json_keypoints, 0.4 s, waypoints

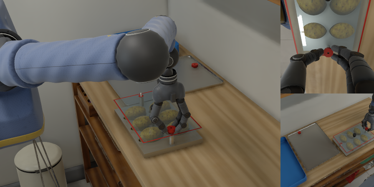R 572 -328 90, 1 0 -100, 100 -5 1, 21, tips 0 -22 177, 15 21 178, -15 23 178. Base. Camera 68 -1606 958, 27 84 -47, 94 -33 -6
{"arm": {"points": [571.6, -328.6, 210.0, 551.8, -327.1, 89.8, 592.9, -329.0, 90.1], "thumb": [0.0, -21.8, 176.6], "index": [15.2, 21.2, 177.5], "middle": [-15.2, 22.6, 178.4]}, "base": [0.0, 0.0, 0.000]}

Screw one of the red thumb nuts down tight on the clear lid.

{"arm": {"points": [574.5, -330.4, 212.6, 554.5, -331.7, 92.4, 596.9, -328.6, 92.8], "thumb": [0.0, -23.8, 176.9], "index": [15.2, 23.0, 177.6], "middle": [-15.2, 24.2, 178.4]}, "base": [-0.1, 0.0, 0.000]}
